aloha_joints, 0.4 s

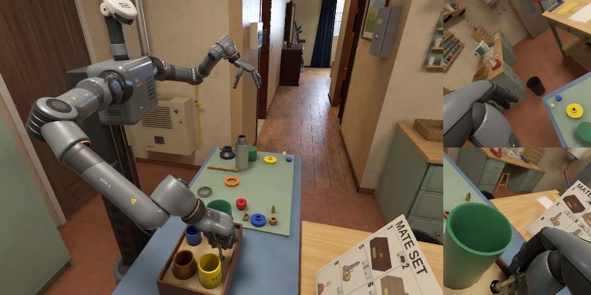R joints 12 94 -47 75 -38 29 127, 511 -544 124, -2 5 -100, 99 13 -1, 11, tips 12 31 123, 24 57 124, 6 61 125, -14 43 56. L joints 42 60 -21 125 53 -96 51, 567 216 376, 0 0 -100, -100 0 0, 96, tips 17 13 122, 29 -106 123, 6 -107 125, -18 -107 121. Torso joints 801. Base. Camera 589 -1010 663, -12 88 -46, 99 11 -4
[0.729, 1.043, -0.370, 2.173, 0.929, -1.684, 0.894, 1.00, 0.017, 0.013, 0.122, 0.029, -0.106, 0.123, 0.006, -0.107, 0.125, -0.018, -0.107, 0.121, 0.209, 1.637, -0.827, 1.317, -0.663, 0.506, 2.225, 0.11, 0.012, 0.031, 0.123, 0.024, 0.057, 0.124, 0.006, 0.061, 0.125, -0.014, 0.043, 0.056, 0.801, 0.000, 0.000, 0.000]

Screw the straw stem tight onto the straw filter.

[0.724, 1.045, -0.366, 2.175, 0.929, -1.682, 0.893, 1.00, 0.017, 0.013, 0.122, 0.029, -0.106, 0.123, 0.006, -0.107, 0.125, -0.018, -0.107, 0.121, 0.371, 1.401, -0.780, 0.922, -0.676, 1.088, 1.563, 0.28, 0.015, 0.025, 0.123, 0.026, 0.070, 0.125, 0.006, 0.069, 0.124, -0.013, 0.041, 0.062, 0.802, 0.000, 0.000, 0.000]
